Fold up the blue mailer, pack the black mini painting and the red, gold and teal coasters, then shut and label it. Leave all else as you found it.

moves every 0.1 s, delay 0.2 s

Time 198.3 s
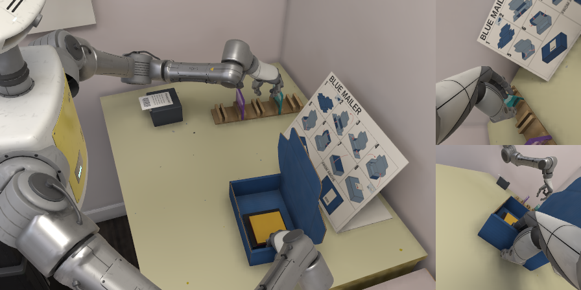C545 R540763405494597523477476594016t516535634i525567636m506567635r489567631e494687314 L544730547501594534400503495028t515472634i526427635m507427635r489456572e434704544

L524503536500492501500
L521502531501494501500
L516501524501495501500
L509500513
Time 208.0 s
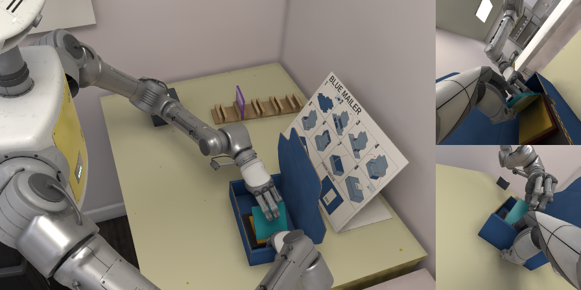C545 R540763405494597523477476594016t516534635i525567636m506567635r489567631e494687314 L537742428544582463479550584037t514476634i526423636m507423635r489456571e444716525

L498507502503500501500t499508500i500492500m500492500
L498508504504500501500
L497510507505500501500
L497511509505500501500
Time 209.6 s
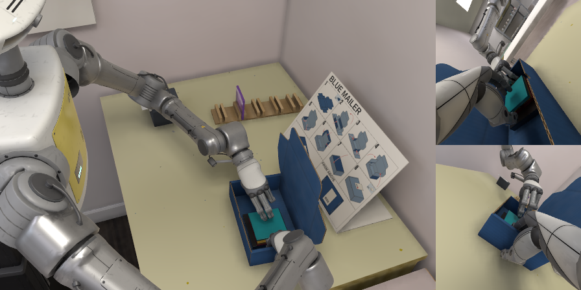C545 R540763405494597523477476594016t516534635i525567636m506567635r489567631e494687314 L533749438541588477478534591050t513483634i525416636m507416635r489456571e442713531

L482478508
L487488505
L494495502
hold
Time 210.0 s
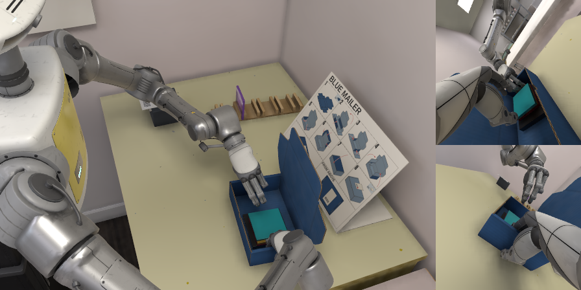C545 R540763405494597523477476594016t516534635i525567636m506567635r489567631e494687314 L527739441541588477478534591050t513483634i525416636m507416635r489456571e438711535

hold
Li500498500
Lt499506501i500492501m500495500r500502506
Lt497516501i500483501m500486501r499500526
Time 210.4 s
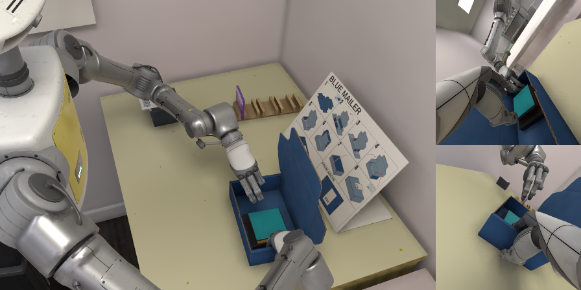C545 R540763405494597523477476594016t516534635i525567636m506567635r489567631e494687314 L526738442541588477478534591050t513483634i525416636m507416635r489456571e438711536

Lt496523500i500476500m500477501r498472554
Lt497521498i499483499m500476500r498441554
Lt498513498i499490499r500440534
Li499496499r501459508
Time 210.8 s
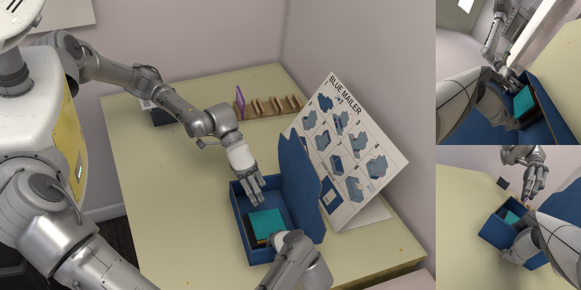C545 R540763405494597523477476594016t516534635i525567636m506567635r489567631e494687314 L526738442541588477478534591095t510504635i525391636m507395637r487434624e438711536

Lr501482498
Lr501488498
R499497500500499500500t500498500i500502500m500502501r500502500 L499497499500498501500t501496501i500504501m500503500r500502499
R500494499 L500492498499496501500t501493501i500508501m500507500r500509500
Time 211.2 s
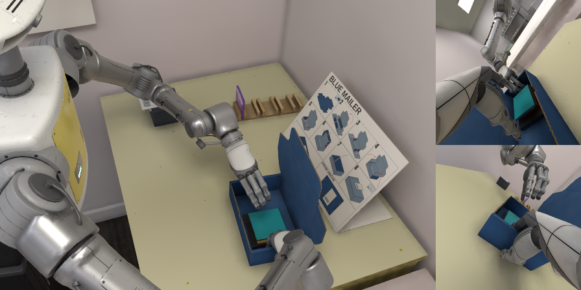C545 R540763405494597523477476594016t516534635i525567636m506567635r489567631e494687314 L526738442541588477478534591104t509510633i525388635m507387636r488391631e438711536

R502486498500498500500t500498500i500503500m500503500r500503500 L501485496498492502500t502490500i500511500m500510499r500512500
R502477497t499495500i500505500m500505500r500505500 L503478494498487503500t502490500i500510500m500511500r500510500
R502469497i500505500r500505500 L504472492498483504500t502490500i500509500m500511500r500510500
R500464497e505480492 L505468491497481505500t502490500i500509500m500511500r500511500
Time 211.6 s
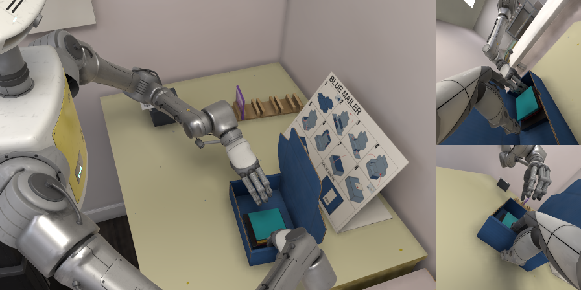C545 R541758405494597523475476594022t515532635i525570636m506570635r489570631e495684313 L527733441540589479467535588085t510499634i524399636m507397635r489401631e437715532

R500465498500503501500e503479490 L505467491497480505500t502490500i500510500m500511500r500511500
R500470498500507502500e501481489 L505467491497480504500t502490500i500509500m500511500r500511500
R499477497499512503500e497484486 L506467491497481504500t502490500i500510500m500511500r500511500
R499482496499516503500e495484484 L506467491497481505500t502490500i500510500m500511500r500511500
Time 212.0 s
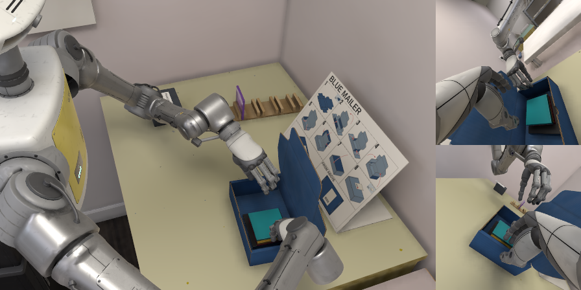C545 R541744403494597523480476595029t515528635i525573636m506573636r489574631e496676308 L529720437538591486442535573060t512488634i524411636m507411635r489415631e441722518

R499486496499518504500 L508469493496481505500t502490500i500511500m500511500r500505500
R499488496499519504500 L510471494495481505500t501491500i500506500m500505500r500505500
R500489496499520504500 L513473496494482505500t501493501i500506500m500505500
R500489496499520504500 L515475498493482505500t500498500i500504500m500504500
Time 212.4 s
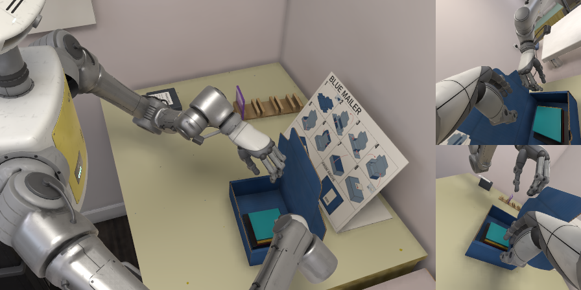C545 R542738401494597523505477597029t515528635i525573636m506573636r489574631e493668301 L532708434534593490422534552036t514476634i524423636m507424635r489424631e450723505

R499488496499520504500 L516476499492482504500t500501500i500502500m500501500e523490478
R499488497498520504500 L516476499491483504500t500495499i500505499m500503500e525484488
R498488497499519504500 L516476499491483504500t500498500i500501500m500501500e526480494
R498488497499519504500 L516477500491483505500e527478495
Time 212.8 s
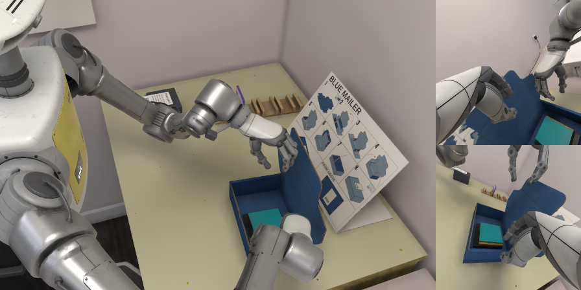C545 R542734399495597522534481592029t515528635i525573636m506573636r489574631e491661296 L539698433530594487409533527031t515473634i524427636m507426635r489427631e460719495

R499488496499520504500 L516478499491483505500e526477494
R499489496499521504500 L517479498491483504500e526474498
R499489497499520504500 L520482497492484504500e526471501
R499488497498520504500 L524488495493485503500e523473498
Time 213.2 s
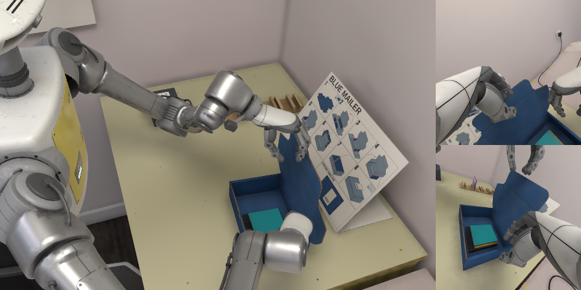C545 R542729397495597522560485579029t515528635i525573636m506573636r489574631e485666292 L547689432527595482404527499027t515471634i524428636m507428635r489427631e471709493

R500488497498520504500 L526494493494488503500e519476497
R500489497499520503500 L523498493495491502500e514482496
R499489497499519503500 L516500495497495501500
R499488496498519504500 L507500498498498500500
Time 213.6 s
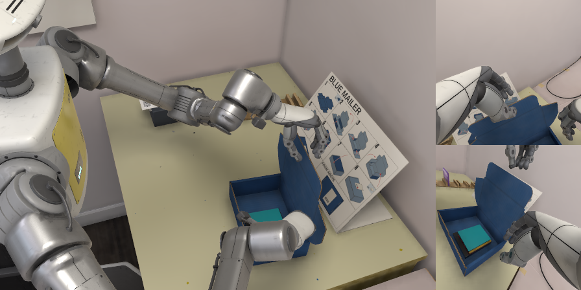C545 R542725396496598522580490559029t515528635i525573636m506573636r489574631e483672291 L557686429526594478404521480027t515471634i524428636m507428635r489427631e479699492

R499488496498519504500 L501499500
R499487497498519504500
R502484497498517504500
R509478495498514503500
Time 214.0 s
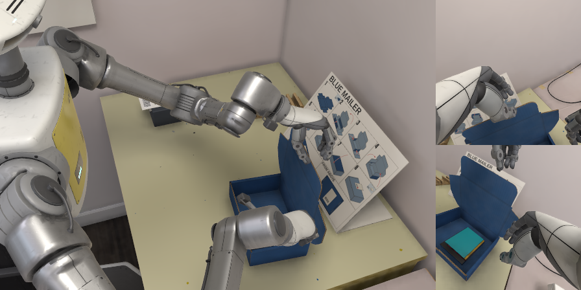C545 R543721394496598521593496537029t515528635i525573636m506573636r489574631e483674292 L559686428526594477405521478027t515471634i524428636m507428635r489427631e480698491

R518475495497509501500
R528474497497505500500 L499499501
R535478501 L499499501500499500500
R538487505498500500500
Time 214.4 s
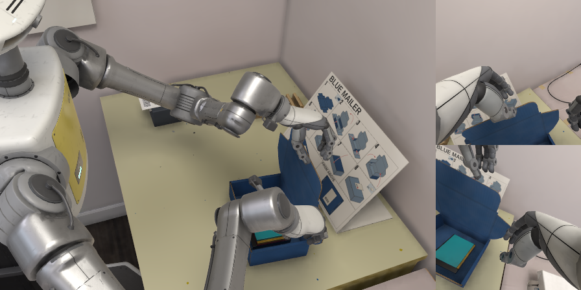C545 R550711391496598519598500520029t515528635i525573636m506573636r489574631e489669296 L559686428526594477405521478027t515471634i524428636m507428635r489427631e480698491

R533494506
R521498505
R510499503
hold
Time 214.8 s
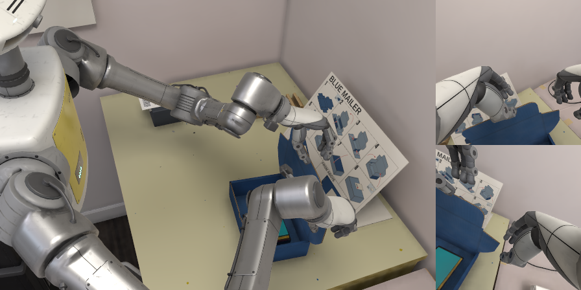C545 R564707393496598517598501520029t515528635i525573636m506573636r489574631e495667302 L560686428526594477405521477027t515471634i524428636m507428635r489427631e480698490

hold
hold
hold
hold
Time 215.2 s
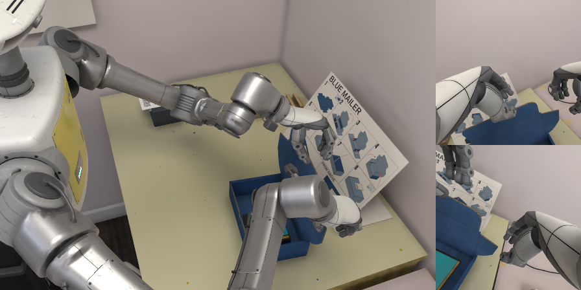C545 R565707393496598517598500520029t515528635i525573636m506573636r489574631e495667303 L559686428526594477405521477027t515471634i524428636m507428635r489427631e480698490

hold
R498499502 L498499502
hold
R498499502
hold
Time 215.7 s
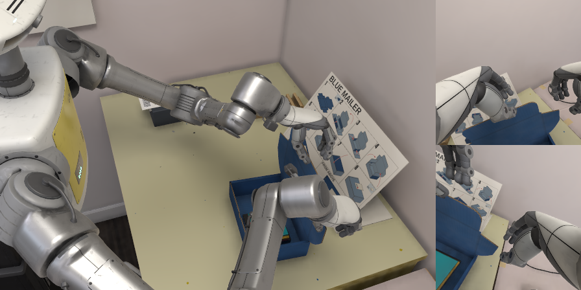C545 R565707393496598517598500520029t515528635i525573636m506573636r489574631e495667303 L559686428526594477405521477027t515471634i524428636m507428635r489427631e480698491

hold
L499503501
L499509501
L499517501
L499523501t500498500i500503500m500502500r500502500
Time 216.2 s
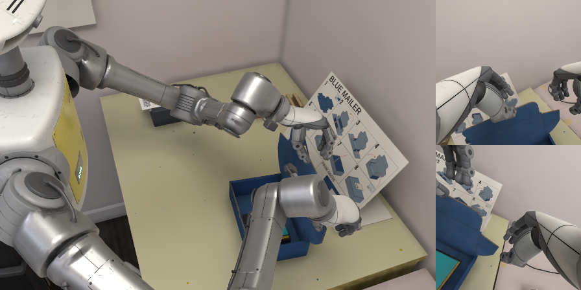C545 R565708393496598517598500520029t515528635i525573636m506573636r489574631e495667303 L560687428526594477405521477027t515471634i524428636m507428635r489427631e479699491

L499523501t501495500i500506500m500505500r500505500
L498518501i500507500m500505500
L497510501500500499500t501496500i500507500m500505500r500505500
L496505500t501496500i500507500m500505500r500505500
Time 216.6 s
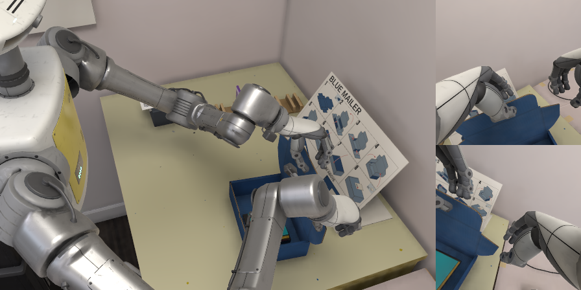C545 R565708393496598517598500520029t515528635i525573636m506573636r489574631e495667303 L560695428526594477405521477024t515470634i524430636m507429636r489429631e476703491

L496501500500500499500t501496500i500507499m500505500r500505500
L496500500t501496500i500507499m500506500r500505500
L495499500500500499500t501496500i500506499m500506499r500505500
L495499500t501496500i500505500m500506500r500505500
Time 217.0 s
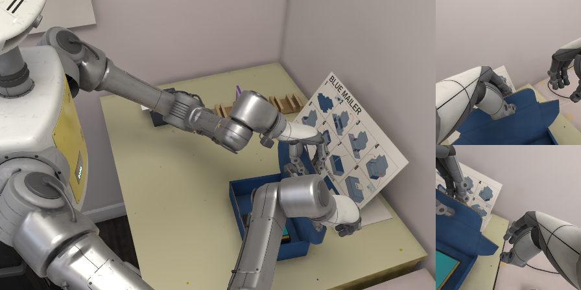C545 R565707393496598517598500520029t515528635i525573636m506573636r489574631e495667303 L559699428527594477405522477009t516464634i524440636m507437636r489436631e474706492

R499503503 L495499500500500499500t501496500m500505500r500505500
R498508505 L496499500t500499500i500501500m500499500r500506500
R498516507 L496500500t501487495i498507496m500502498r500506500
R498522508 L496500500500500499500t503474489i497514493m499506496r500505500
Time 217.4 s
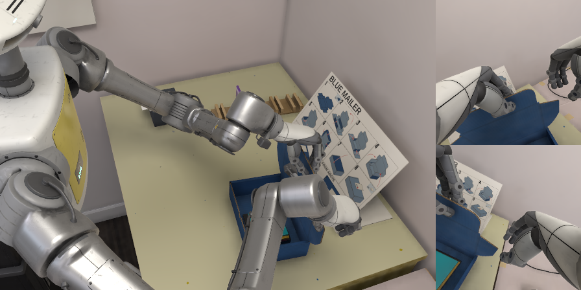C545 R565708394496598517598500520029t515528635i525573636m506573636r489574631e495668303 L558699428528593477405523477001t517461634i525444636m507443636r489441631e474707492

R497524509 L496500500t504465482i496519490m499509495r500506497
R497522509 L496500500t504468484r500508496e500499503
R498516506 L496502501t504468484i496520491m500508496
R498508505 L497503501t503468484r501507497
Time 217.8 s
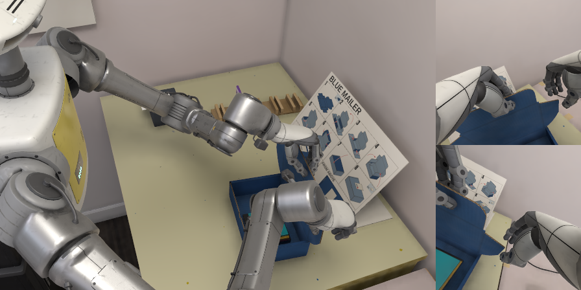C545 R564718397496598517598500520029t515528635i525573636m506573636r489574631e495675306 L556699428529593478406524477000t517458633i525445635m506444634r488444632e473707493

R498502503 L498504501t503468484i496520490
L499505501t503468484
R500500500 Lt503468484
Lt503468484
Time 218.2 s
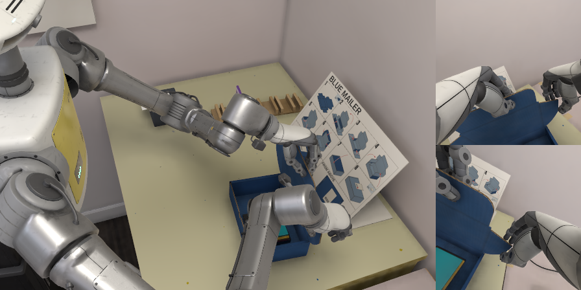C545 R564721398496598517598500520029t515528635i525573636m506573636r489574631e495677307 L556699427529593477406524477000t517458633i524445635m507444634r489444632e473707493

Lt503468484
R499499501 Lt503468484
Lt503469484
R495499499 Lt503469484
R490499496500500499500e496498493 Lt503469484
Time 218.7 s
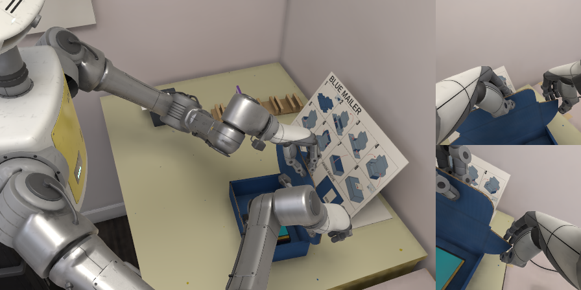C545 R564721398496598517598500520029t515528635i525573636m506573636r489574631e495677307 L556699427529593477406524477000t517458633i524445635m507444634r489444632e473707493

R482499494 Lt503469484
R476499494501500498500 Lt502469484
R472500498503500498500 Lt502469485
R472501502504500498500 Lt502469485
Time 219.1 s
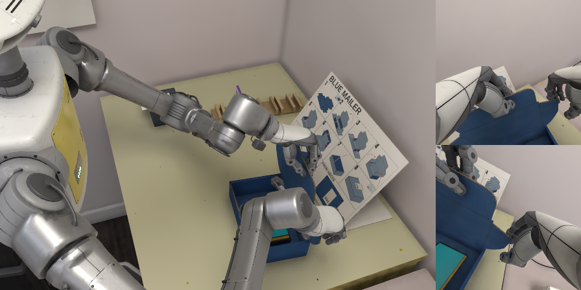C545 R557721396498598518598498520030t515528635i525575636m506573636r489574631e491677303 L556699427529593477406524477000t517458633i524445635m507444634r489444632e473707493

R477501505505500499500i500495499 Lt502469485
R484500506505500499500 Lt502469485m499507497
R491500505i500493498 Lt502469485
Ri500492498 Lt502469485r500507496
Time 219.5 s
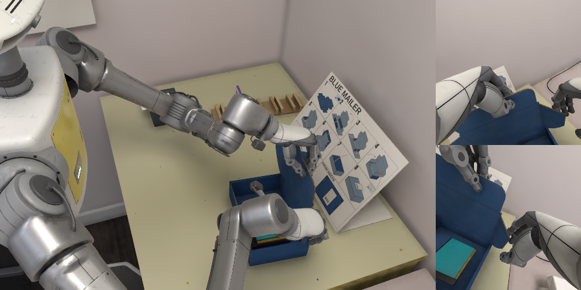C545 R549722397501597524598494519032t515528635i525579636m506573636r489574631e486681299 L556699427529593477406524477000t517458633i524445635m507444634r489445632e473707493

Ri500491498 Lt502469485i497519491
R499498501i500491498 Lt502469485
Ri499490498 Lt502469485r500506497
Ri499490498 L499505501501499500500t502469485i497519490
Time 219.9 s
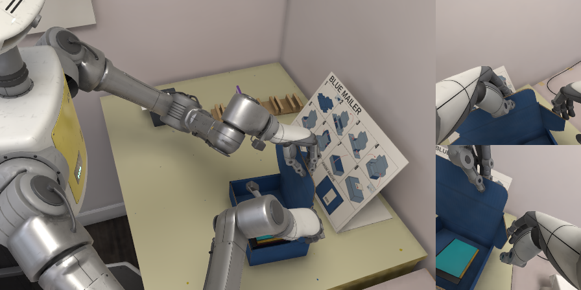C545 R548722398501597525598494519031t515528635i525577636m506573636r489574631e486682299 L556699427529593477406524477000t517458633i523445635m507444634r489445631e473707493

Lt502469485
Ri499491498 Lt502469485
Lt502469485i496518491
Lt501469485
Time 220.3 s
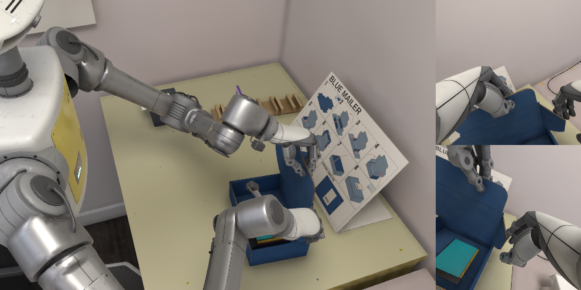C545 R548722398501597525598494519029t515528635i525573635m506573636r489574631e486682299 L555699427530593478406525477000t517458633i525445635m507444634r489444631e473707493

Lt501469485
R498499502501500500500i500494498 Lt501469485
R495500505504500500500 Lt501469485
R491501509507501499500 Lt501469485
R488502513512502497500i500496499 Lt501469485
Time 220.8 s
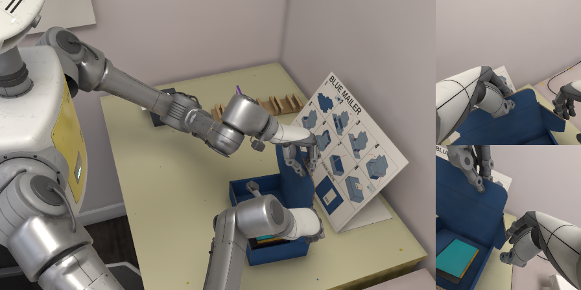C545 R548722398501597526598494518029t515528635i525572635m506573636r489574631e485683299 L555699427530593478406525477000t517458633i525445635m507444634r489444631e473707493

R488503516515503495500 Lt501469485
R490504516517504493500e475536502 Lt501469485
R493505516518505491500i500499500 Lt501469485
R495506516518506491500 Lt501469485
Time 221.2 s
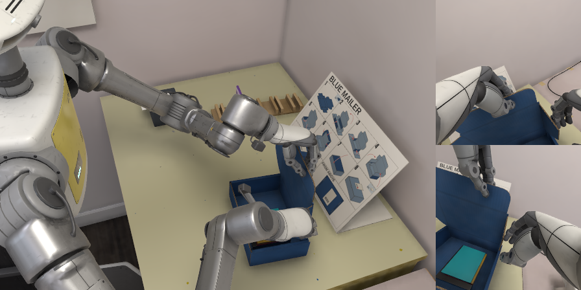C545 R544723403507591542598486513027t515528635i525570634m506573636r489574631e477694298 L555699427530593478406525477000t517458633i525445635m507444634r489444631e473707493

R496506516517507492500i500502501 Lt501469485
R498505517518508492500i500503501 Lt501469485
R501505517518508493500i501503501 Lt501470485
R503505517518508495500i501504501 Lt501470486
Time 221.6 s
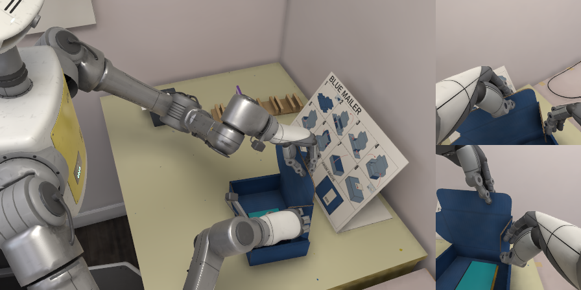C545 R543724410522576561596473499027t515528635i524569634m506573636r489574631e463713305 L555699427530593478406525477000t517458633i525445635m507444634r489444631e473707493

R506505517517507496500i501504501 Lt501470486
R508504516516506497500i501504501e474531537 Lt501470486
R508503513513505498500i501504501e482522532 Lt501470486
R506502509510503500500 Lt501470486
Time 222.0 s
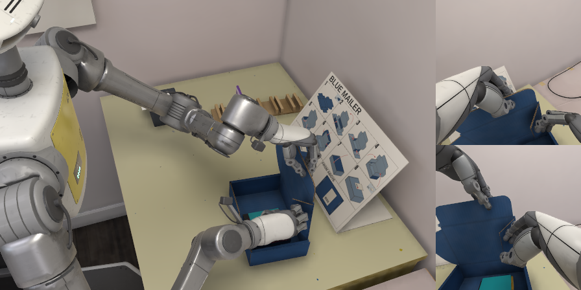C545 R545725417534557575593468482029t515528635i525572635m506573636r489574631e450729320 L555699427530593478406525477000t517458633i525445635m507444634r489444631e473707493

R504501506506502500500 Lt501470486m499507496
R502501503i500502500 Lt501470486
Rm500502500 Lt501470486
Rm500503500 Lt500470486
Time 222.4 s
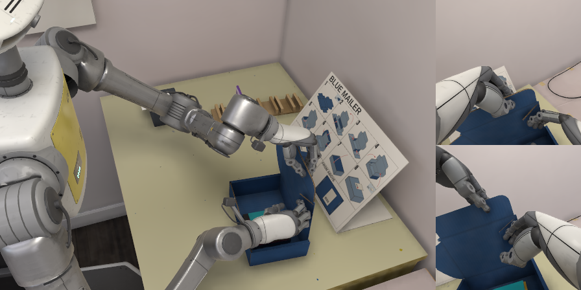C545 R548725420538547580592470474029t515528635i526575636m506572635r489574631e446733326 L556699427530593478406525477000t517458633i525445635m506444634r489444631e473707493

Ri499500500 Lt500470486
Rm501504500 Lt500470486
Lt500470486i495519491
Ri500499500m501504501 Lt500470486
Lt500470486
Rm500505502 Lt500470486
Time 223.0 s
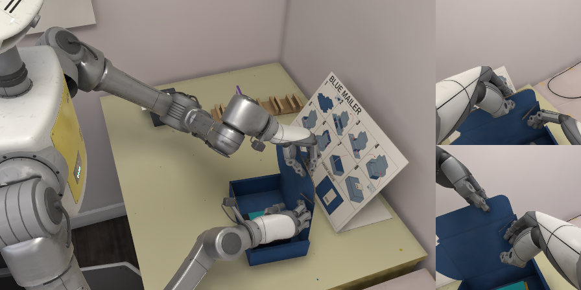C545 R548726420538547580592470474029t515528635i525575636m507572634r489574631e446733327 L556699428530593478406525477000t517458633i526445635m506444634r489444631e473707493

Lt500470486r500507496
Lt500470486
Lt500470486
Lt500470486r500506497
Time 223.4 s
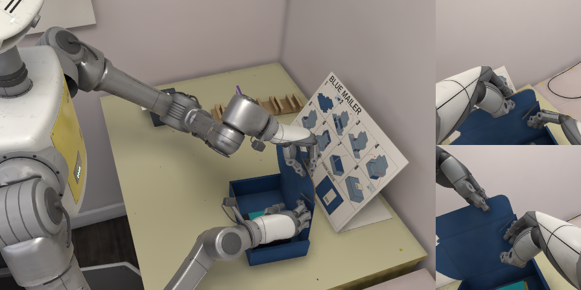C545 R548726420538547580592470474030t515528635i525574636m507573635r489574631e446733327 L556699428530593478406525477000t517458633i526445635m506444634r489444631e473707493

Lt500470486
Lt500470486
Lt500470486
Lt500470486
R500499500498499500500m500505502 Lt500470486i494519490
R498498498496498500500 Lt500470486
R495497494492497501500m500505501 Lt500470486
R493496490487495501500 Lt500470486m500507497
R491496487483494502500m500502500 Lt500470486
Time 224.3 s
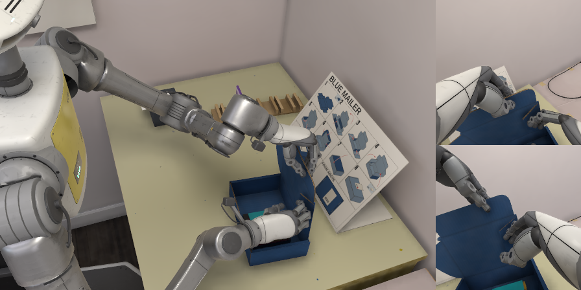C545 R547725419536551578592469477031t515528635i525574636m506575636r489574631e448731323 L556699428530593478406525477000t517458633i526445635m506444634r489444631e473707493

R492496485482493503500m500497499 Lt500470486
R493495485482492505500m500496499 Lt500470486
R496494486482492507500 Lt500470486
R497494486482492508500e541448473 Lt500470486
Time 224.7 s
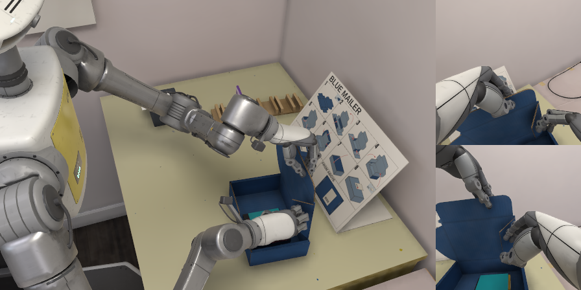C545 R543725413527570566595470493030t515528635i525573635m506575636r489574631e460717308 L556699428530593478406525477000t517458633i526446635m506444634r489444631e473707493

R498494486481492508500 Lt500470486i494519490
R499494484482493508500 Lt500470486
R502493483482493508500 Lt499470486
R504494482482494507500 Lt499470486
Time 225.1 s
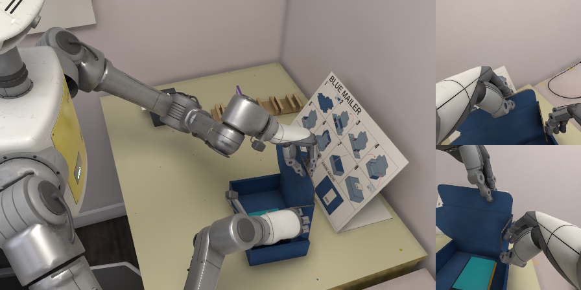C545 R542723405512587548598481509030t515528635i525574636m506574636r489574631e474697298 L556699428530593478406525477000t517458633i526445635m506444634r489444631e473708493

R505495482484496506500 Lt499470486
R504496486489498505500 Lt499470486
R503497493494499502500 Lt499470486i495520490
Lt499470486
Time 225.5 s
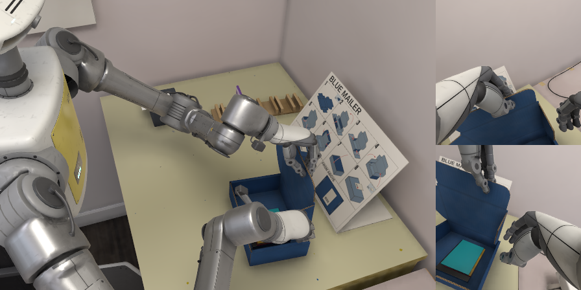C545 R543722397501596530598493518030t515528635i525574636m506574636r489574631e482683296 L556699427530593478406525477000t517458633i525445635m506444634r489444631e473708493

Lt499470486
Lt499470486i496520489
Lt499470486
Lt499470486
Lt499470486
R500500502 Lt499470486
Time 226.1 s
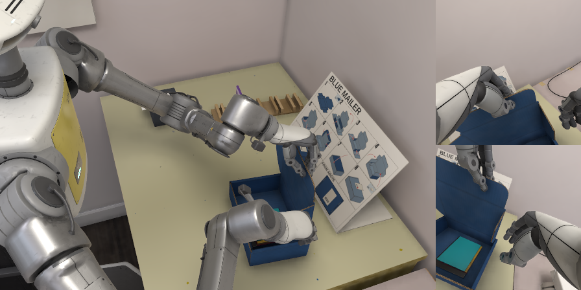C545 R544722397501596528598493519030t515528635i525574636m506574636r489574631e483682296 L556699427530593478406525477000t517458633i525445635m506444634r489444631e473708493

Lt499470486
Lt499470486
Lt499470486
R499498500 Lt498476489i496516492m500505497r500505498
R499494496 Lt499491497i499506498m500502499r500502499
R498489491t500501500i500499500m500498500r500499500 Lt500501500i499500500m500499500r500499500
R498482488 Li498499500
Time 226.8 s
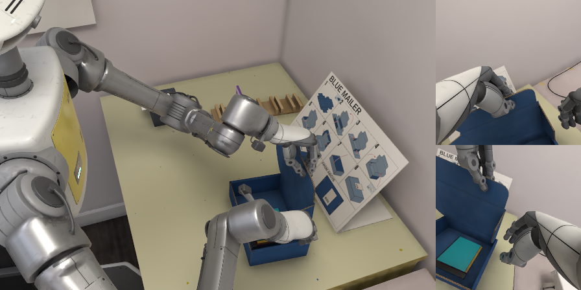C545 R544722397501596528598493519030t515528635i525574636m506574636r489574631e483682296 L556699427530593478406525477000t517458633i526445635m506444634r489444631e473708493

R499476488499499499500m500499500 L500504501i499499500m500499500r500499500
R500474493497498498500e504477494 L500501501t500501500i499499500m500499500r500499500
R500475500496498497500e508481500 L499496501t500502500i499498500m500497500r500497500
R501476505496498496500e510485504 L498485502t499507500i500492499m500492500r500491500
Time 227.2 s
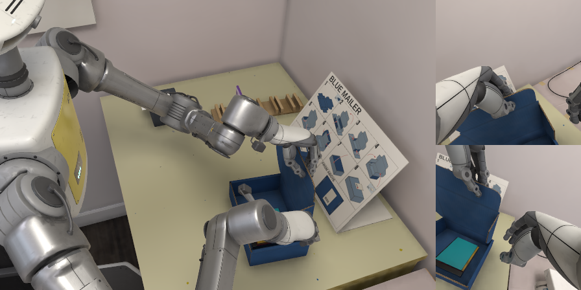C545 R543715392502596527598493519028t515529635i525573636m506573635r489573631e482676292 L556700427530593478406524477000t517460633i525443635m506443634r489443631e473708493

R501477506496498496500 L498473505499500500500t498511500i500487499m500489500r500488500
R501477506496498497500 L496468514497501500500t498512500i500485500m500487501r500487500
R501477506497498497500 L494471525495501500500t499507501i500490501
R501477507497497496500 L492481540492501500500r500495500
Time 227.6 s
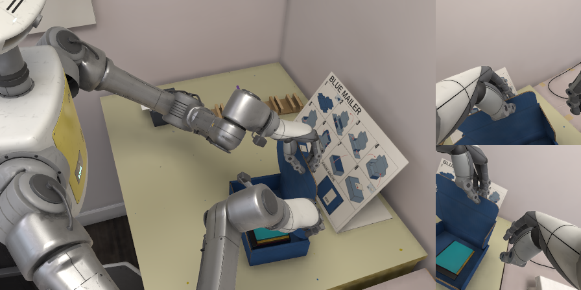C545 R545705393506597521597489523028t515529635i525573636m506573636r489573631e486668293 L556693429529593477406524477018t516468633i525434634m507434634r489433631e475704493

R501477508496498496500 L491491552489502501500e480509536
R499479516496499497500 L490497558488502501500e473512541
R498482527496500497500 L489499559488502501500
R496487540497501497500 L489503557488502501500
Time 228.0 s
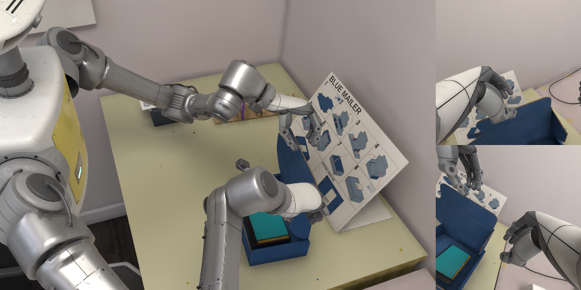C545 R546695395510598517595485526028t515529635i525573636m506573636r489573631e491664296 L553686445528590465405520476030t515473634i525427635m507427635r489426631e468707507

R495489549497503498500 L490507555487502501500
R494491555497504498500e534503559 L491516552485502501500
R493491557497504497500e531499563 L492525550484502501500
R493491556498504497500e526497565 L492533546482502502500
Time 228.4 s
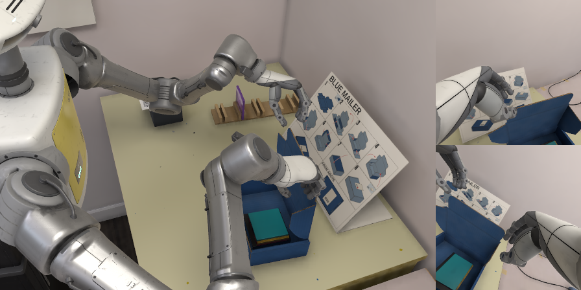C545 R545690412514598512596484525028t515529635i525573636m506573636r489573631e504665316 L549688468525582448404514476030t515473634i525427635m507427635r489426631e453713520

R494491555498504498500e521496564 L491538542482502502500
R499493550498503498500 L492543535483502501500
R505495545498503498500 L492546528485502501500
R511499535499503498500 L493545517488502501500
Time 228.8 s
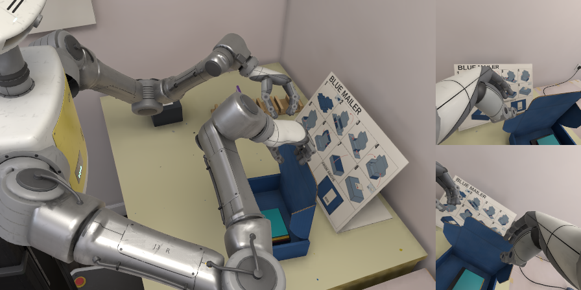C545 R543687435517598508596481520028t515529635i525573636m506573636r489573631e513663342 L546702486520567429403505477030t515473634i525427635m507427635r489426631e436721525

R515500526499502498500 L494540509491501501500
R513501515 L496528503494500500500
R509500507 L497516501497500500500
L498506499
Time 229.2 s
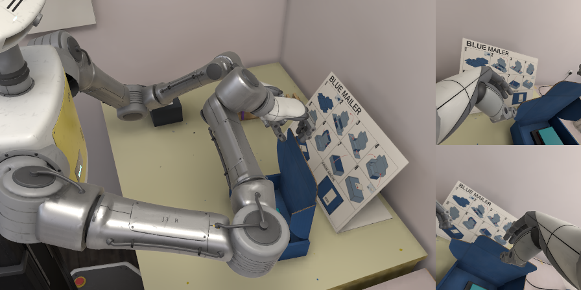C545 R548687449520598504597480517028t515529635i525573636m506573636r489573631e515662354 L544717492518555418402501479030t515473634i525427635m507427635r489426631e428725524

R500499499
hold
hold
hold
